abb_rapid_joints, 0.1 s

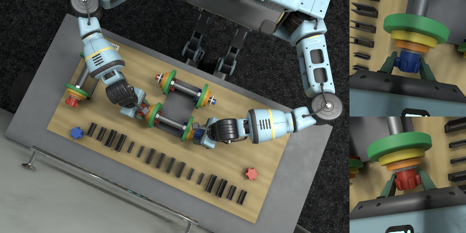R joints 128 38 -104 90 -72 63 -44, 580 -152 64, 6 34 -94, 100 0 6, 53. L joints 128 35 -103 96 95 -58 -32, 581 100 64, 20 -33 -92, -98 -1 -21, 54. Torso joints 363. Base. Camera 664 36 1160, -10 -5 -99, -40 92 -1
T_ROB_R: MoveAbsJ [128.4,38.4,-104.4,89.6,-72.2,63.5,-44.4], vmax, fine, tool0;
T_ROB_R: g_MoveTo 53.4;
T_ROB_L: MoveAbsJ [127.6,34.5,-103.1,95.6,94.6,-57.7,-31.5], vmax, fine, tool0;
T_ROB_L: g_MoveTo 53.7;
Set_torso [362.6];
Set_base [0.0,0.0,0.0];

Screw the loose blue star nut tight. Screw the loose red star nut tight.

T_ROB_R: MoveAbsJ [127.4,36.4,-103.4,84.5,-67.1,68.4,-47.1], vmax, fine, tool0;
T_ROB_R: g_MoveTo 43.6;
T_ROB_L: MoveAbsJ [128.1,36.0,-104.2,100.0,87.5,-53.9,-27.4], vmax, fine, tool0;
T_ROB_L: g_MoveTo 43.9;
Set_base [-0.1,0.0,0.0];
